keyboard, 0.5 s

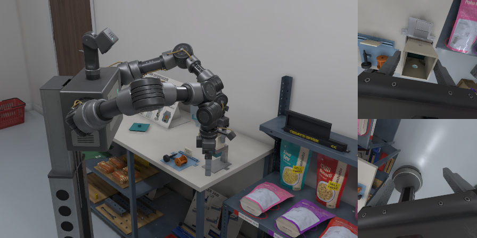R 108 749 1286, 0 100 0, -6 0 -100, 110. L 189 869 1756, 0 100 0, 67 0 -74, 73. Base. Camera 1854, 0 40 92, 100 0 0

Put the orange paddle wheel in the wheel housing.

L> r21 z3
